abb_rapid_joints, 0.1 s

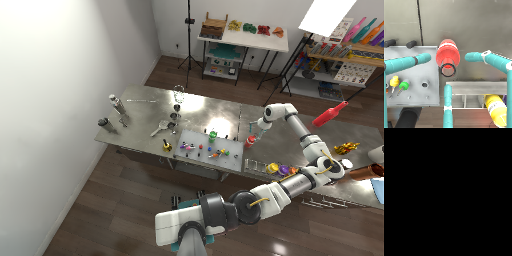R joints 89 84 -96 83 -90 82 -36, 444 -562 182, 0 0 -100, -82 -57 0, 67, tips 0 -40 199, 35 20 199, -34 20 200. Torso joints 541. Base. Camera 38 -25 1149, 49 -8 -87, -17 -98 -1
MoveAbsJ [88.6,84.2,-96.4,83.2,-89.7,82.3,-35.9], vmax, fine, tool0;
g_MoveTo 66.6;
Set_thumb [0.0,-39.5,199.4];
Set_index [34.6,19.7,199.4];
Set_middle [-34.4,19.9,199.6];
Set_torso [540.7];
Set_base [0.0,0.0,0.0];

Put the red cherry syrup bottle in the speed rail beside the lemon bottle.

MoveAbsJ [84.0,83.2,-98.3,82.0,-89.2,75.7,-36.2], vmax, fine, tool0;
g_MoveTo 66.9;
Set_thumb [0.0,-39.1,199.4];
Set_index [35.4,20.4,199.6];
Set_middle [-34.7,19.9,199.6];
Set_base [-0.1,-0.1,0.0];
